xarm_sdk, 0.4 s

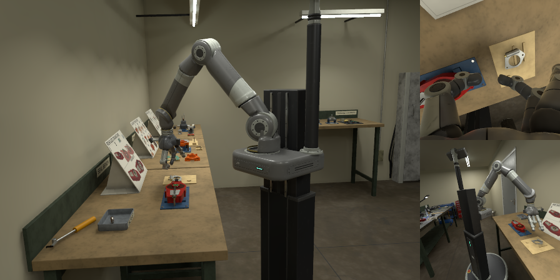R 219 -508 992, -9 -12 -99, -80 -59 14, 31, tips 0 -28 158, 30 124 157, 0 26 160, -30 125 157. Base. Camera 1044 966 1419, -59 -79 -17, -80 60 -3
arm.set_servo_cartesian([218.8, -507.7, 991.9, 171.8, -2.4, -53.4])
arm.set_gripper_position(170)
arm.move_thumb(0.0, -27.9, 158.3)
arm.move_index(30.3, 124.5, 156.9)
arm.move_middle(0.0, 25.9, 160.2)
arm.move_ring(-30.3, 124.6, 156.8)
base.move(0.0, 0.0, 0.0)

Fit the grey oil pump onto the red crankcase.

arm.set_servo_cartesian([181.5, -547.7, 961.5, 174.3, -7.1, -90.5])
arm.set_gripper_position(168)
arm.move_thumb(0.0, -27.9, 158.0)
arm.move_index(30.3, 124.1, 157.3)
arm.move_middle(0.0, 26.0, 160.1)
arm.move_ring(-30.3, 125.2, 157.3)
